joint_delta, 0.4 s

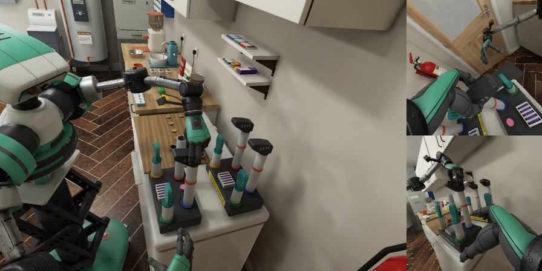R joints 47 42 -19 50 128 -95 -38, 516 -286 178, -35 82 -45, 71 55 45, 96, tips 15 -12 123, 21 106 124, 4 106 125, -13 107 122, -28 104 102. L joints 108 17 -83 64 111 -71 -22, 561 -44 334, 0 0 -100, -33 94 0, 40, tips 15 -19 124, 24 -74 126, 6 -74 126, -10 -43 56, -22 -42 51. Torso joints 296. Base. Camera 551 -626 857, 6 80 -60, 99 2 12

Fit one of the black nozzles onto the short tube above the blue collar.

R500499499497499499497500t500500500 L513491505481507484497513t500508500i500491500m500491500r500502503l501502502 T501 B500500500
